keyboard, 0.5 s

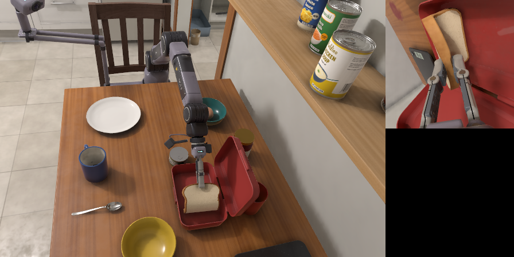R 99 693 458, 14 67 -73, -13 74 66, 9. Camera 779, 8 72 69, 99 -11 0

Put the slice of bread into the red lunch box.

> a4 f37 w20 i6 j1
